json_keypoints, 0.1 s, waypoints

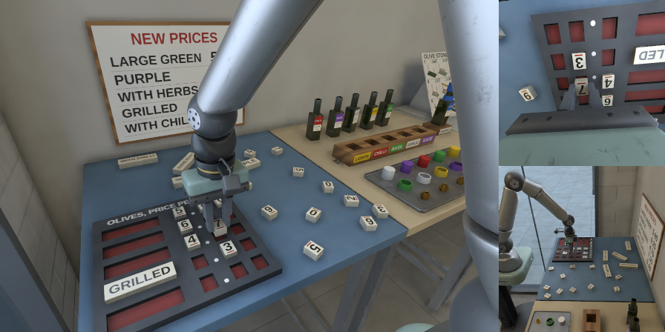R 432 121 49, 0 0 -100, 2 100 0, 23. Base. Camera 53 264 413, 76 -42 -50, -47 -88 2
{"arm": {"points": [432.5, 120.9, 168.9, 432.0, 99.2, 48.9, 432.7, 142.1, 48.8]}, "base": [0.0, 0.0, 0.000]}

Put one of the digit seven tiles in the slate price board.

{"arm": {"points": [432.4, 121.1, 153.4, 431.9, 104.2, 33.5, 432.5, 137.3, 33.4]}, "base": [-0.1, 0.1, 0.000]}
